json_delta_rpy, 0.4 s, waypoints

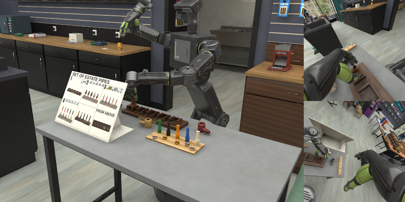R 409 -124 448, 0 0 -100, 100 0 0, 96, tips 15 -12 123, 21 106 124, 4 106 125, -13 107 122, -28 104 102. L 497 42 94, -38 -14 -91, -12 99 -10, 31, tips 15 -24 124, 24 -70 125, 6 -70 125, -10 -40 66, -22 -40 59. Base. Camera 1267 1443 642, -51 -79 -34, -84 54 1

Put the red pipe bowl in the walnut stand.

{"right": {"position": {"x": -0.4, "y": -0.1, "z": 0.2}, "rotation": {"roll": -0.1, "pitch": 0.0, "yaw": 0.0}}, "left": {"position": {"x": -5.9, "y": 16.0, "z": 47.9}, "rotation": {"roll": 3.6, "pitch": 5.7, "yaw": 8.6}, "grip": 0.34, "thumb": {"thumb_x": 0.1, "thumb_y": 1.1, "thumb_z": 0.0}, "index": {"index_x": 0.0, "index_y": -1.0, "index_z": 0.0}, "middle": {"middle_x": 0.0, "middle_y": -1.0, "middle_z": 0.0}, "ring": {"ring_x": -0.2, "ring_y": -0.1, "ring_z": -0.7}, "little": {"little_x": 0.5, "little_y": 1.1, "little_z": 1.4}}, "base": {"forward": 0.0, "left": -0.1, "turn_left": 0.0}}
